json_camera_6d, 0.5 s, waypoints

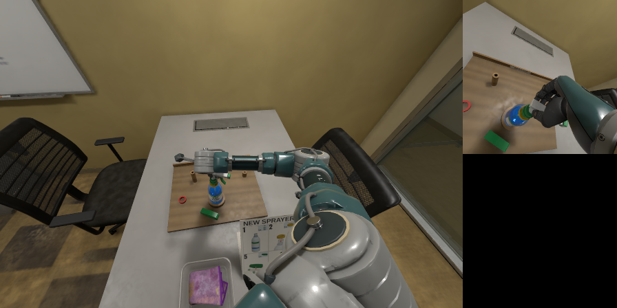R -88 83 738, -5 68 73, 20 -71 68, 13, tips 14 29 124, 23 57 125, 4 58 125, -12 57 122, -27 55 109. Base. Head -39 47. Camera 873, 0 -68 -73
{"arm": {"position": [-0.088, 0.083, 0.738], "rotation": [-0.979, -0.179, 0.101, 0.200, -0.709, 0.676], "gripper": 0.013, "thumb": [0.014, 0.029, 0.124], "index": [0.023, 0.057, 0.125], "middle": [0.004, 0.058, 0.125], "ring": [-0.012, 0.057, 0.122], "little": [-0.027, 0.055, 0.109]}, "base": [0.000, 0.000, 0.000], "head": [-0.682, 0.818]}

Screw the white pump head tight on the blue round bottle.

{"arm": {"position": [-0.087, 0.088, 0.742], "rotation": [-0.858, -0.401, 0.320, 0.512, -0.619, 0.596], "gripper": 0.000, "thumb": [0.016, 0.064, 0.109], "index": [0.020, 0.040, 0.118], "middle": [0.005, 0.052, 0.122], "ring": [-0.012, 0.053, 0.120], "little": [-0.028, 0.054, 0.109]}, "base": [0.000, 0.000, 0.000], "head": [-0.681, 0.818]}
